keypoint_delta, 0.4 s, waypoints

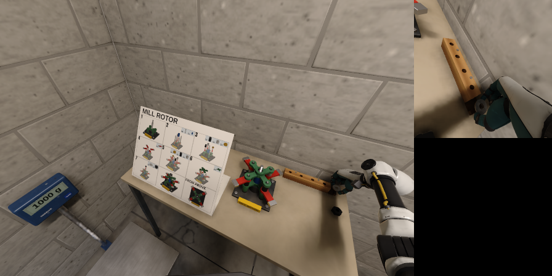R 593 660 416, 0 100 -1, -13 1 99, 17, tips 15 24 124, 15 67 125, 6 44 70, -10 40 62, -21 39 56. Base. Camera 696, 0 65 76, 100 0 0

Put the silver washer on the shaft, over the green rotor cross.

R455439503499500513502500485t501505499i500496499m500500499r500501499l500501499 B500500500
